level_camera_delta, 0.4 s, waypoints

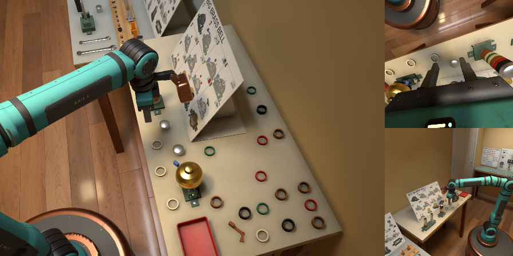R -143 846 672, -1 100 1, -18 -1 98, 50. Camera 959, 0 81 58, 100 0 0

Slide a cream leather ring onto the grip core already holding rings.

R526566444499500499500
